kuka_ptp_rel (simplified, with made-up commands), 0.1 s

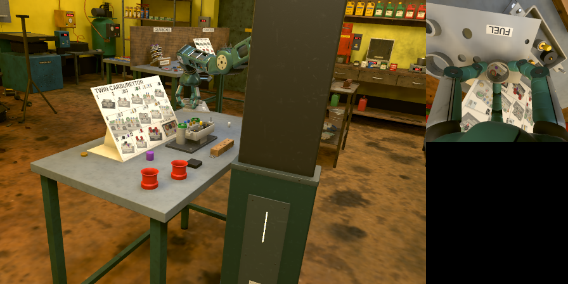R joints -63 53 43 -34 -75 -119, 408 504 157, 0 0 -100, -100 -8 0, 41, tips 0 -28 152, 26 15 152, -24 14 151. Torso joints 816. Base. Camera -991 -108 545, 89 30 -35, 35 -93 7

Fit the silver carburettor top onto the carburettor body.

PTP_REL {A1 -0.86, A2 -0.56, A3 1.29, A4 -0.92, A5 -2.54, A6 2.28}
GRIP(26.3)
